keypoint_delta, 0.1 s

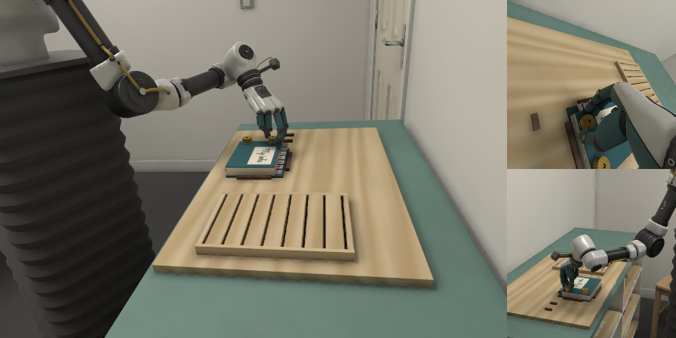R 24 339 918, 0 100 0, 57 -1 -82, 32, tips 15 23 124, 24 70 125, 6 70 126, -10 40 66, -22 39 60. Base. Camera 404, -4 43 90, 100 9 0

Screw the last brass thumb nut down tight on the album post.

R495475499500500513515499491t500493500i500507500m500507500r500500500l500500500 B500500500
